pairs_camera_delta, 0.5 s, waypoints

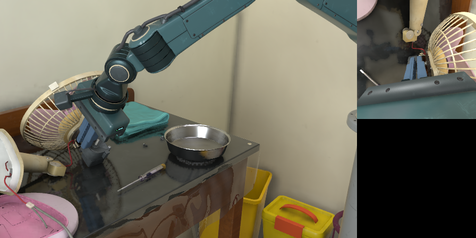R -186 41 881, -43 61 66, -61 -74 29, 6. Camera 426, 4 -94 -35

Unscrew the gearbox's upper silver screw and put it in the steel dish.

position x=-1 y=-2 z=+2 rotation rx=-8.7 ry=+12.6 rz=+13.2 grip=+1
